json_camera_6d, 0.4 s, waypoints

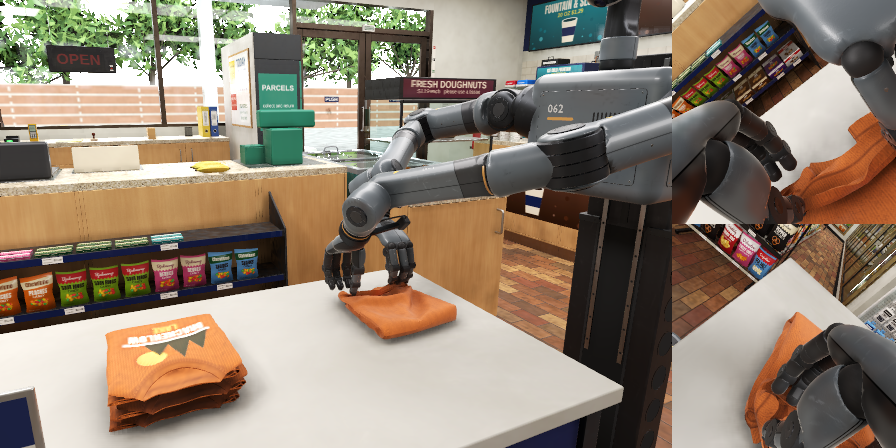R 142 118 1082, 3 98 19, 44 15 -88, 24, tips 17 27 123, 25 67 124, 6 67 124, -14 67 121. L 29 134 1025, 2 97 23, 43 20 -88, 24, tips 16 -27 123, 25 -67 125, 6 -67 124, -14 -67 121. Base. Camera 1221, 0 -97 -24
{"right": {"position": [0.142, 0.118, 1.082], "rotation": [0.896, -0.108, 0.430, 0.442, 0.154, -0.883], "gripper": 0.024, "thumb": [0.017, 0.027, 0.123], "index": [0.025, 0.067, 0.124], "middle": [0.006, 0.067, 0.124], "ring": [-0.014, 0.067, 0.121]}, "left": {"position": [0.029, 0.134, 1.025], "rotation": [0.901, -0.114, 0.418, 0.433, 0.202, -0.879], "gripper": 0.024, "thumb": [0.016, -0.027, 0.123], "index": [0.025, -0.067, 0.125], "middle": [0.006, -0.067, 0.124], "ring": [-0.014, -0.067, 0.121]}, "base": [0.000, 0.000, 0.000]}

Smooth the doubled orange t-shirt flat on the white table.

{"right": {"position": [0.135, 0.113, 1.095], "rotation": [0.897, -0.114, 0.428, 0.443, 0.212, -0.871], "gripper": 0.027, "thumb": [0.017, 0.024, 0.123], "index": [0.025, 0.069, 0.124], "middle": [0.006, 0.070, 0.124], "ring": [-0.014, 0.070, 0.121]}, "left": {"position": [0.021, 0.128, 1.038], "rotation": [0.902, -0.115, 0.416, 0.431, 0.229, -0.873], "gripper": 0.027, "thumb": [0.016, -0.024, 0.123], "index": [0.025, -0.069, 0.125], "middle": [0.006, -0.070, 0.124], "ring": [-0.014, -0.070, 0.121]}, "base": [0.000, 0.000, 0.000]}
